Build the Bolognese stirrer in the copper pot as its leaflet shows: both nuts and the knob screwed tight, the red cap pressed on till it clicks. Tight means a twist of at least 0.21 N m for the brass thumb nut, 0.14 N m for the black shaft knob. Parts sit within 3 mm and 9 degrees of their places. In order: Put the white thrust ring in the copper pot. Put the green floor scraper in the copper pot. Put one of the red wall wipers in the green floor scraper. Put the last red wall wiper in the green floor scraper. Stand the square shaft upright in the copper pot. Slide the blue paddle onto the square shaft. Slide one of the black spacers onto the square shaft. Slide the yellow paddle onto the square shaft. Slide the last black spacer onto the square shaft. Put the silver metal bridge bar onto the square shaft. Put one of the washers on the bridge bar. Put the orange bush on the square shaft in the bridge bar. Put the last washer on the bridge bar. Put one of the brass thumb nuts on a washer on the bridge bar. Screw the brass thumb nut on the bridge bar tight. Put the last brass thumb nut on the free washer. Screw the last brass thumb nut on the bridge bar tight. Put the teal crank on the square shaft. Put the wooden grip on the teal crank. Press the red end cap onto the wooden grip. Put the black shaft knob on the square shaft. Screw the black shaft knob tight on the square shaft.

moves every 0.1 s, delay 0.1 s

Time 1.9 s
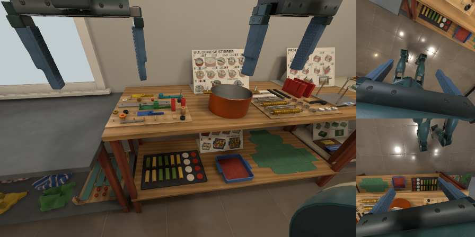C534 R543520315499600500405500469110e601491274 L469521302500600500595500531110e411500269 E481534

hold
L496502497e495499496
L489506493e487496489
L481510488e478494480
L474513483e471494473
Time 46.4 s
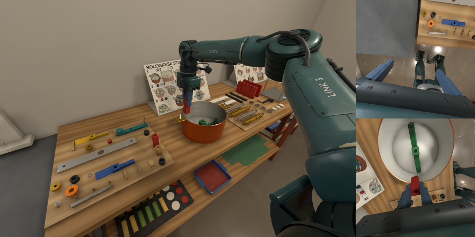C537 R509582383500600499546499411021e558519327 L415547262500600499592500540110e370519209 E476536

R501510500500501500500
hold
hold
hold
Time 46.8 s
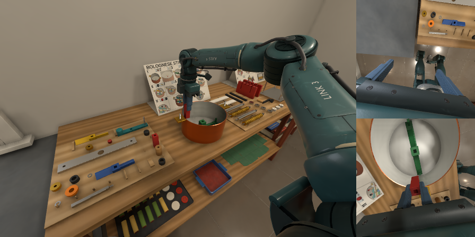C536 R509587383500600500543500410021e559521328 L415547262500600499592500540110e370519209 E476536

hold
R500506499
R499513498
R499519498
R499520498
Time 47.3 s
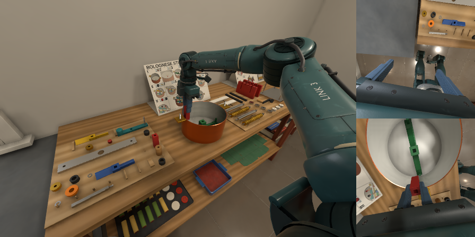C536 R509590383500600500543500410021e559522328 L415547262500600499592500540110e370519209 E476536

R500517499
R501512500
R500506500
hold
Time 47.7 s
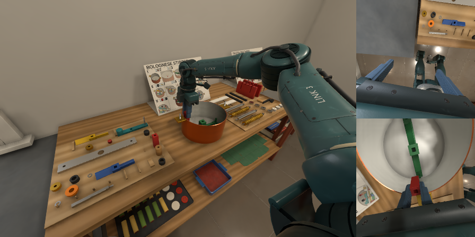C536 R509597383500600499543500410021e559525329 L415547262500600499592500540110e370519209 E476536

hold
R500500500
R500500499
R502501496
R503502492
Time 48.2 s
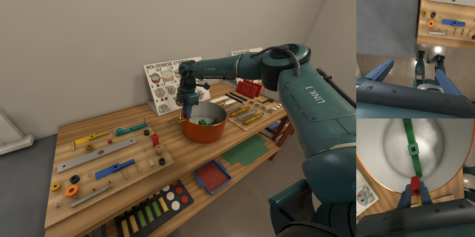C536 R509597382500600500543500410021e559525329 L415547262500600499592500540110e370519209 E476536

R503502491e509503500
R502502493e509506500
R501503496
R500503499
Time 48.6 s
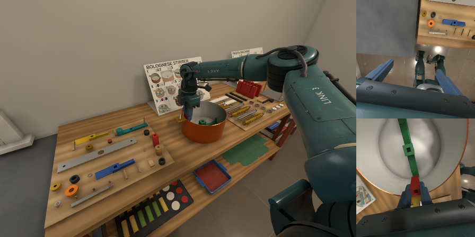C536 R509598379499600500543500410021e563526329 L415547262500600499592500540110e370519209 E476536

R500504500
R500505500
R500506500
R500505500
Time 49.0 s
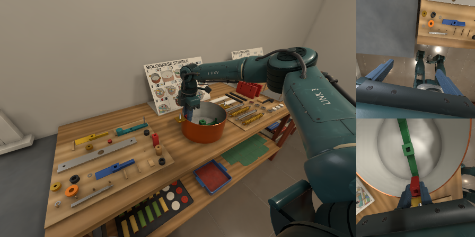C536 R510600379499600500543500410021e563527329 L415547262500600499592500540110e370519209 E476536

R500505500
R500505500
hold
R501506500
hold
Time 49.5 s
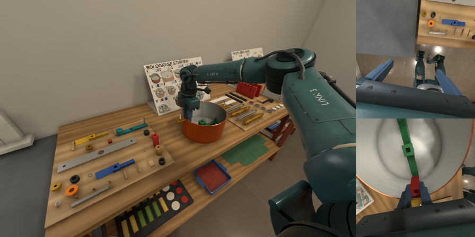C536 R509600379500600500543500410021e563527329 L415547262500600499592500540110e370519209 E476536

hold
R500497501
R500489502
R498488507
R496493511
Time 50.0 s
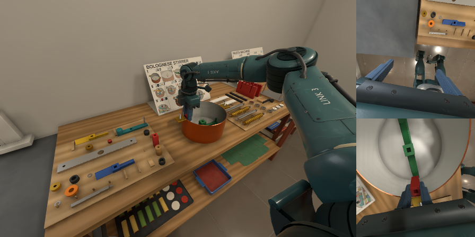C537 R509598380499600500543500410021e563527329 L415547262500600499592500540110e370519208 E476536

R497499508
hold
R500499501
hold
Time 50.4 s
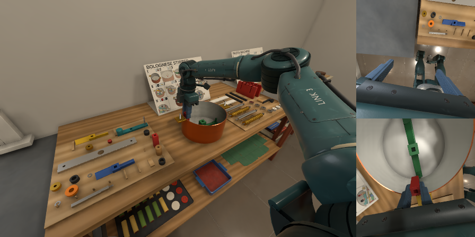C536 R509597382500600499543500410021e560527329 L415547262500600499592500540110e370519209 E476536

hold
R501501496
R502502492
R503503492500499500500
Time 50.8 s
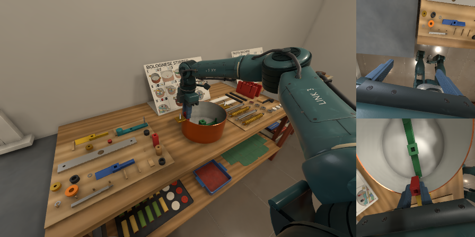C536 R509597381500600500543500410021e561527329 L415547262500600499592500540110e370519209 E476536

R502503493
R501503496
R501503499
R500504500
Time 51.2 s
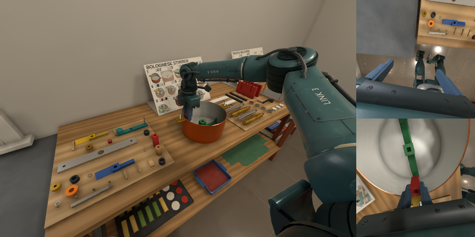C536 R509598379500600500544500410021e563527329 L415547262500600499592500540110e370519209 E476536

R500505500
R500505500
R500505500
R500505500
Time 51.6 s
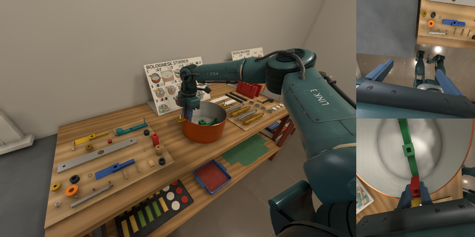C536 R509600379499600500544500410021e563527329 L415547262500600499592500540110e370519209 E476536

R500506500
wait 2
R500497500
R500489502
R498488507
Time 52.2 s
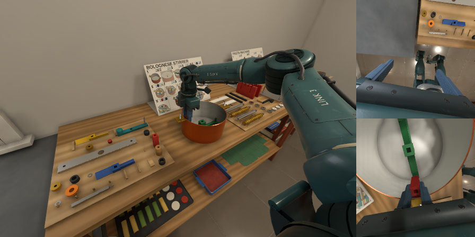C536 R509600379500600499544500410021e563528329 L415547262500600499592500540110e370519209 E476536

R496493510
R497499508
hold
hold
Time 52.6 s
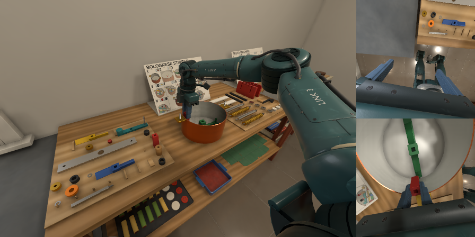C537 R508597382500600499544500410021e560527329 L415547262500600499592500540110e370519209 E476536

hold
R501502496
R502503493
R502503492500501500500
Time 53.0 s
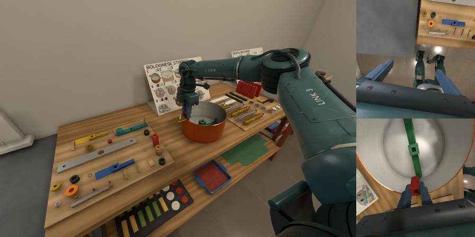C536 R509597382500600500544500410021e561527329 L415547262500600499592500540110e370519209 E476536

R502503494
R501503496
R500504499
R500504500
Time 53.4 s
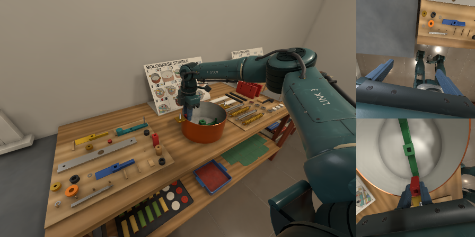C536 R509599379500600500543500410021e563527329 L415547262500600499592500540110e370519209 E476536

R500504500
R500504500
R500505500
R500505500
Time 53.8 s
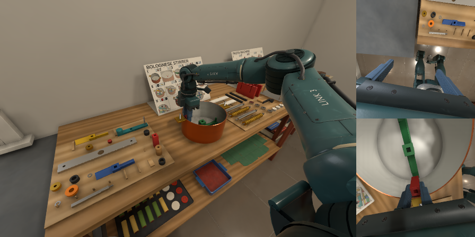C536 R509600379500600499543500410021e563528329 L415547262500600499592500540110e370519209 E476536

R500507500
hold
hold
R500498500
R500490502
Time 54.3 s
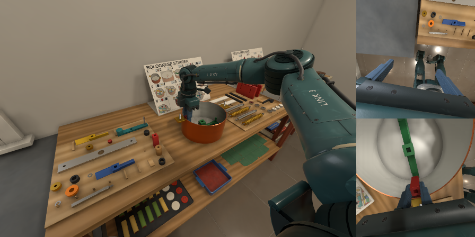C536 R509600380500600500543500410021e563528329 L415547262500600499592500540110e370519209 E476536

R499488507
R497492510
R497498507
hold
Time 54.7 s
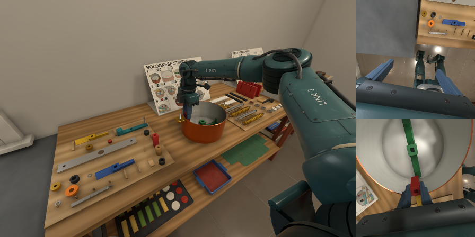C536 R509597382500600499543500410021e561527329 L415547262500600499592500540110e370519209 E476536

hold
hold
R501502497
R502503493
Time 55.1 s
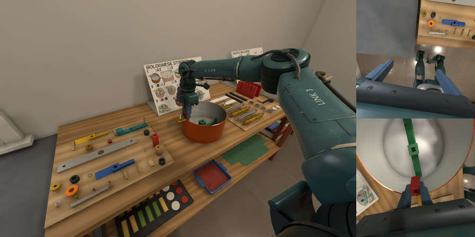C536 R508597382500600500543500410021e560527329 L415547262500600499592500540110e370519209 E476536

R503503491
R502503493
R501503496
R501504499
